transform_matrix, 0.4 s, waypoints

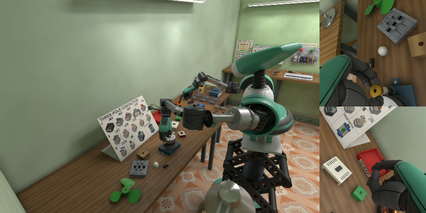R 493 -168 999, 0 -1 -100, 94 34 0, 0, tips 33 78 94, 29 110 121, 5 40 64, -10 37 58, -22 37 55. L 506 232 919, -3 -18 -98, 23 -96 17, 17, tips 16 -29 124, 24 -61 125, 6 -60 124, -10 -43 56, -22 -42 51. Base. Camera 112 1028 1578, 42 -79 -44, -89 -45 -4
right matrix: -0.342 0.940 0.000 0.493 0.940 0.342 -0.009 -0.168 -0.008 -0.003 -1.000 0.999; gripper: 0.000; thumb: 0.033 0.078 0.094; index: 0.029 0.110 0.121; middle: 0.005 0.040 0.064; ring: -0.010 0.037 0.058; little: -0.022 0.037 0.055
left matrix: 0.972 0.232 -0.034 0.506 0.223 -0.958 -0.183 0.232 -0.075 0.171 -0.983 0.919; gripper: 0.017; thumb: 0.016 -0.029 0.124; index: 0.024 -0.061 0.125; middle: 0.006 -0.060 0.124; ring: -0.010 -0.043 0.056; little: -0.022 -0.042 0.051
base: 0.000 0.000 0.000

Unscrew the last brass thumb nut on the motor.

right matrix: -0.342 0.940 0.000 0.492 0.940 0.342 -0.009 -0.168 -0.008 -0.003 -1.000 0.999
left matrix: 0.889 -0.457 -0.035 0.506 -0.455 -0.870 -0.188 0.232 0.056 0.184 -0.981 0.919; gripper: 0.023; thumb: 0.015 -0.026 0.124; index: 0.024 -0.063 0.125; middle: 0.006 -0.064 0.124; ring: -0.011 -0.042 0.056; little: -0.021 -0.042 0.051
